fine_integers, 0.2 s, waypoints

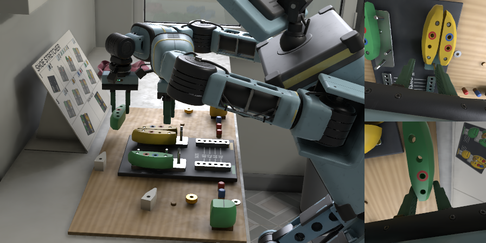R 631 -189 79, 0 0 -100, 100 9 0, 32. L 467 -43 124, -1 0 -100, -14 -99 0, 41. Base. Camera 379 1466 757, 3 -92 -39, -100 -5 3
63089,-18920,7946,-21229,-23158,-61,3176,46711,-4303,12422,31293,-2218,-107,4132,0,0,0

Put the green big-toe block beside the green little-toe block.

53842,-5823,10715,-28505,-13058,-126,2607,48295,13502,10422,26644,-16725,-9,4132,38,-36,-4
